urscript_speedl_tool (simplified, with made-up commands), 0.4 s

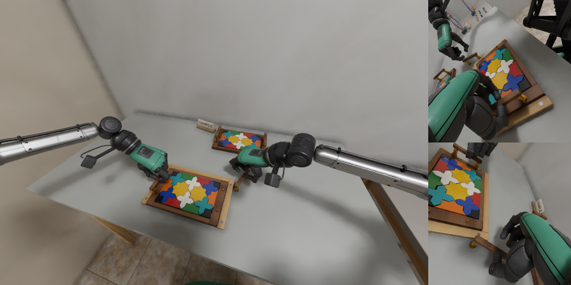R 95 417 302, -6 100 6, -77 -8 63, 14, tips 17 26 106, 17 67 107, 6 44 74, -10 40 66, -22 39 59. L -196 423 292, 5 100 1, -96 5 27, 3, tips 18 -34 106, 19 -57 108, 7 -45 62, -10 -43 56, -22 -42 51. Base. Head 6 33. Camera 467, -1 66 75, 100 2 0

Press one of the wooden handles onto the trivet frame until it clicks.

right: speedl(in_tool([0.000, 0.000, 0.000, 0.00, 0.00, 0.00]), a=5)
right: rq_move(217)
right: set_thumb([0.000, 0.000, 0.000])
right: set_index([0.000, 0.000, 0.000])
right: set_middle([0.000, 0.000, 0.000])
right: set_ring([0.000, 0.000, 0.000])
right: set_little([0.000, 0.000, 0.000])
left: speedl(in_tool([-0.001, -0.003, -0.024, 0.00, 0.00, 0.00]), a=5)
left: rq_move(254)
left: set_thumb([0.000, 0.000, 0.000])
left: set_index([0.000, 0.000, 0.000])
left: set_middle([0.000, 0.000, 0.000])
left: set_ring([0.000, 0.000, 0.000])
left: set_little([0.000, 0.000, 0.000])
set_base([0.000, 0.000, 0.000])
set_head([0.00, 0.00])
